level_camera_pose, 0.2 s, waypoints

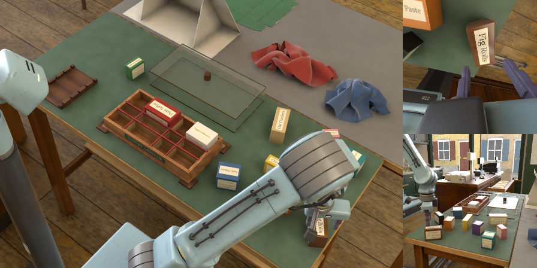R 312 1126 665, 0 100 0, 99 0 -11, 56. Base. Camera 1219, 2 76 64, 100 -3 0
R578781416500600500599500489056 B500500500

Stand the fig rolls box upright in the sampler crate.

R579785420499600500599501489056
